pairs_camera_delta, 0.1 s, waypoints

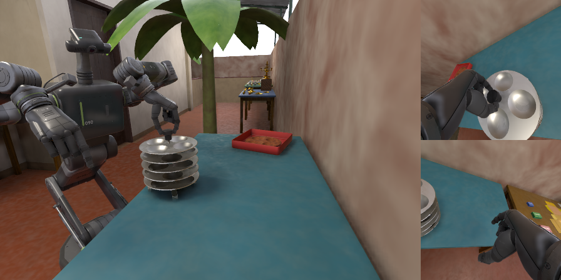R -319 44 546, 15 88 45, 80 16 -58, 56, tips 15 -1 124, 15 95 125, 6 44 74, -10 40 66, -22 39 59. L -146 -33 764, 3 95 30, -99 7 -13, 17, tips 15 -25 124, 15 -69 125, 6 -45 63, -10 -42 56, -22 -42 51. Base. Camera 407, -3 -95 -30

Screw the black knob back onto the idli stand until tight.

R: position x=+0 y=+0 z=+0 rotation rx=-0.2 ry=+0.5 rz=+0.2 grip=-1 thumb thumb_x=+0 thumb_y=+0 thumb_z=+0 index index_x=+0 index_y=-1 index_z=+0 middle middle_x=+0 middle_y=+0 middle_z=+0 ring ring_x=+0 ring_y=+0 ring_z=+0 little little_x=+1 little_y=+0 little_z=+0 | L: position x=+0 y=+3 z=+1 rotation rx=-0.3 ry=-0.2 rz=+0.0 grip=-15 thumb thumb_x=+0 thumb_y=-20 thumb_z=-5 index index_x=+3 index_y=+19 index_z=-6 middle middle_x=+0 middle_y=+0 middle_z=+0 ring ring_x=+0 ring_y=+0 ring_z=+0 little little_x=+1 little_y=+2 little_z=+1 | base forward=+0 left=+0 turn_left=+0.0
